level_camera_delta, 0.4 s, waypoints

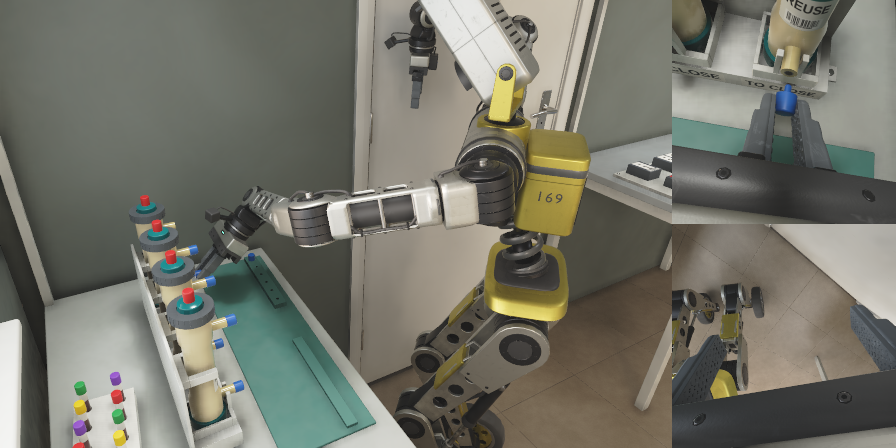R 221 347 1359, 0 100 7, 20 -7 98, 110. L -304 655 961, -63 71 -32, -45 0 89, 16. Base. Camera 1503, 0 48 88, 100 -1 0

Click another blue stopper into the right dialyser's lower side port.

R500500500 L477509488500500500484 B500500500
